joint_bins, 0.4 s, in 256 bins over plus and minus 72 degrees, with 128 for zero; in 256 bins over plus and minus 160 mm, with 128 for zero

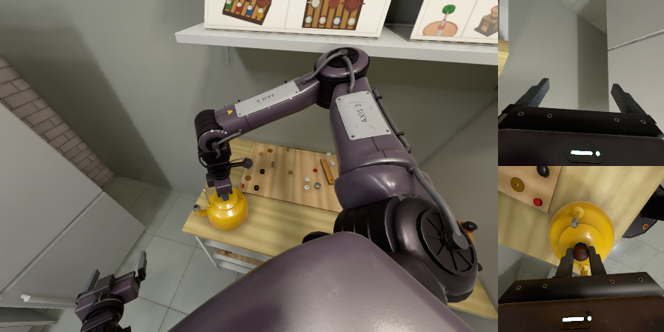R joints 110 39 -118 113 -70 8 90, 433 -161 138, 0 0 -100, -95 31 0, 25. L joints -42 10 -3 132 0 -28 0, 427 203 85, 88 -9 -47, 16 98 9, 110. Torso joints 799. Base. Head -35 48. Camera 118 -46 648, 55 -38 -74, -57 -82 0

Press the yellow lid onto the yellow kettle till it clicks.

124 128 130 127 127 126 145 0 128 128 128 128 128 128 128 255 128 128 128 128 128 128
